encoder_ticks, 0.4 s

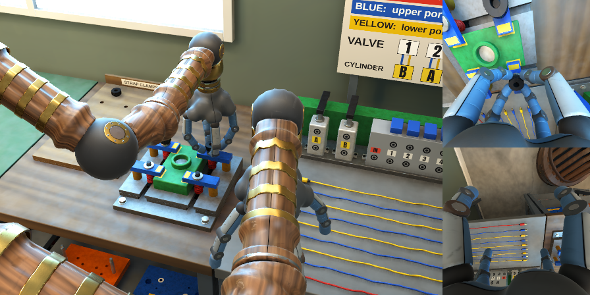R joints 47 66 -91 111 67 -98 -27, 621 -163 223, 0 0 -100, 0 100 0, 195, tips 0 -110 179, 109 0 179, 0 109 179, -109 0 179. L joints -46 56 92 97 -56 -92 -148, 660 302 108, 0 0 -100, 11 99 0, 29, tips 0 24 178, 24 -1 179, 0 -24 178, -25 0 178. Torso joints 521. Base. Camera 328 -757 952, 25 75 -61, 94 -34 -3
2577,2804,1018,3308,2816,937,1738,195,0,-110,179,109,0,179,0,109,179,-109,0,179,1524,2688,3094,3157,1411,998,369,29,0,24,178,24,-1,179,0,-24,178,-25,0,178,521,0,0,2048

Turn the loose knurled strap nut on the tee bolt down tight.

2577,2804,1018,3306,2816,938,1737,195,0,-110,179,109,0,179,0,109,179,-109,0,179,1525,2698,3100,3155,1401,1005,410,35,0,28,178,27,-1,178,0,-29,178,-29,0,178,521,0,0,2048
